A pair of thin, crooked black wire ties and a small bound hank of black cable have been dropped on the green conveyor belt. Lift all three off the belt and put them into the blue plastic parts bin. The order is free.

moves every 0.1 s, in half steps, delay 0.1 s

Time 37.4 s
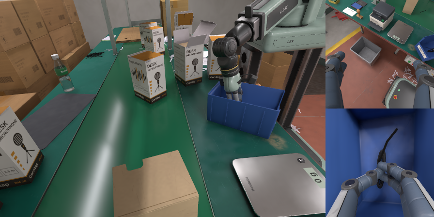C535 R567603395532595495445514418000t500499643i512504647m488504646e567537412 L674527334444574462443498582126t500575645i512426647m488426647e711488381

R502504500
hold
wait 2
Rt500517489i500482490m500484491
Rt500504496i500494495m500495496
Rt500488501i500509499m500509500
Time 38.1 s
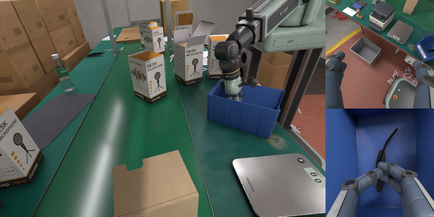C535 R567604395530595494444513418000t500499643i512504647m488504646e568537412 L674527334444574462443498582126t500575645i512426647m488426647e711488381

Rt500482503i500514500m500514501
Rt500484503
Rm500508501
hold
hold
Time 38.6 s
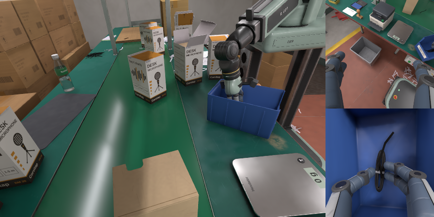C535 R567604395530595494444513418019t500482645i512517646m488517647e568537412 L674527334444574462443498582126t500575645i512426647m488426647e711488381

hold
hold
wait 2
R498488500500500498500
R494468503501500496500
R489438506503500493500
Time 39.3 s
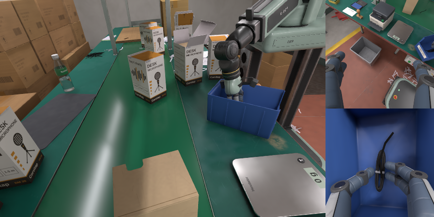C535 R567603395531595494445513418020t500481645i512518646m488518646e568537412 L674527334444574462443498582126t500575645i512426647m488426647e711488381

R483410509505500493500
R479388510505498493500
R478372512505498493500
R469372507503504495500
R457382497504514501500
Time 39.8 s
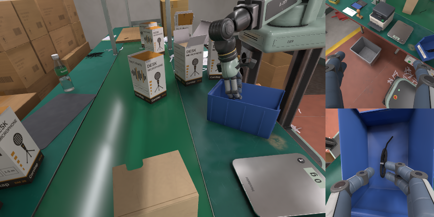C535 R562582397535594497445518418020t500481645i512518646m488518646e562521412 L674527334444574462443498582126t500575645i512426647m488426647e711488381

R444408481504526510500
R433436467503534516500
R426464458501540520500
R421480453499544520500
R418492449498546521500
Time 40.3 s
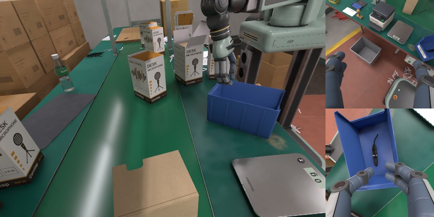C535 R551569392526596493430514431020t500481645i512518646m488518646e557510410 L674527334444574462443498582126t500575645i512426647m488426647e711488381

R417498445498546521500
R419502445496546521500
R419506443493546519500
R421508445491546520500
R421510445491546518500
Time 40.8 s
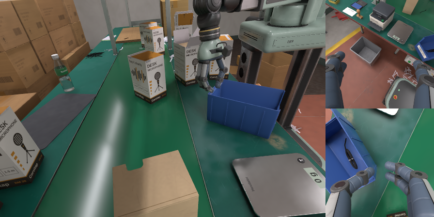C535 R534569381510598484410502456020t500481645i512518646m488518646e550509405 L674527334444574462443498582126t500575645i512426647m488426647e711488381

R421510445489546518500
R419510443487546517500
R419510443487546517500
R419512443485546517500
R421514445482544515500
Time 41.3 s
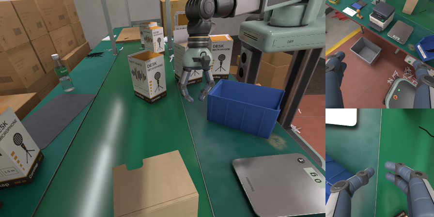C535 R517572369492597477401489488020t500481645i512518646m488518646e543511398 L674527334444574462443498582126t500575645i512426647m488426647e711488381

R421514445480544516500
R421514445480544514500
R421514445478544514500
R421516445476544512500
R423516444474542513500
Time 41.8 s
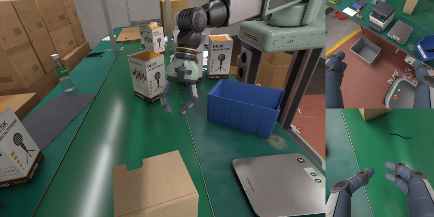C535 R500575358475592469404480520020t500481645i512518646m488518646e537516392 L674527334444574462443498582126t500575645i512426647m488426647e711488381

R421516445473542511500
R421516445471540511500
R421518445471540509500
R421518443469538509500
R423518442469538507500
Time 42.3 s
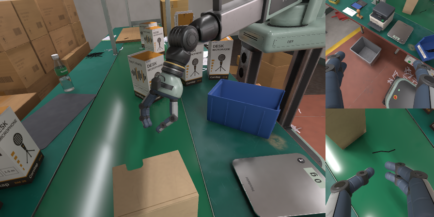C535 R484579346459583462416481550020t500481645i512518646m488518646e530524385 L674527334444574462443498582126t500575645i512426647m488426647e711488381

R423520444467536508500
R423518444465536508500
R426520446465534508500
R430518447467532508500
R439516454470526505500
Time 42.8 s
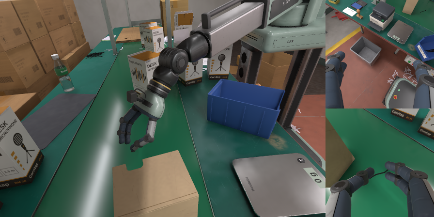C535 R468583335445571457432492573020t500481645i512518646m488518646e522533377 L674527334444574462443498582126t500575645i512426647m488426647e711488381

R455512465476520504500
R472506480
hold
hold
hold
